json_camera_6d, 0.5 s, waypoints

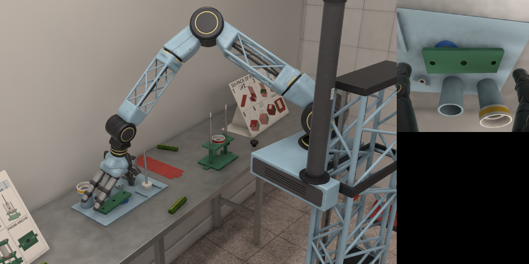R -316 225 1624, -17 85 50, -56 33 -76, 152, tips 0 -93 176, 30 124 157, 0 91 178, -30 124 157. Base. Camera 1729, -1 -91 -42
{"arm": {"position": [-0.316, 0.225, 1.624], "rotation": [0.808, 0.410, -0.424, -0.565, 0.331, -0.756], "gripper": 0.152, "thumb": [0.000, -0.093, 0.176], "index": [0.030, 0.124, 0.157], "middle": [0.000, 0.091, 0.178], "ring": [-0.030, 0.124, 0.157]}, "base": [0.000, 0.000, 0.000]}

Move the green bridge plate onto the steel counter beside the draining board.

{"arm": {"position": [-0.326, 0.264, 1.646], "rotation": [0.808, 0.410, -0.424, -0.565, 0.331, -0.756], "gripper": 0.152, "thumb": [0.000, -0.092, 0.176], "index": [0.030, 0.124, 0.158], "middle": [0.000, 0.090, 0.178], "ring": [-0.030, 0.124, 0.158]}, "base": [0.000, 0.000, 0.000]}
